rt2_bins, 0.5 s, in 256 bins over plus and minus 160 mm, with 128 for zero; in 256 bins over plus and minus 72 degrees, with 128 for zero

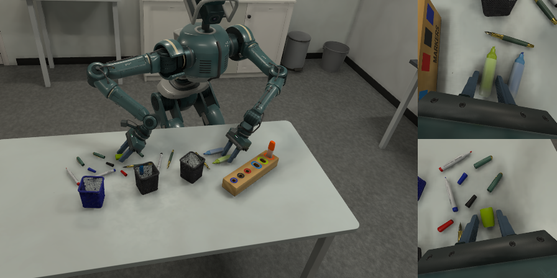R 218 -556 16, -20 -62 -76, -95 31 0, 40. L 468 -173 15, -5 -50 -87, -100 9 0, 38. Base. Camera 1286 -1033 1045, -58 53 -62, 61 79 9

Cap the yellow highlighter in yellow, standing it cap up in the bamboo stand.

0 128 128 127 128 128 128 255 128 128 128 128 128 128 255 128 128 128
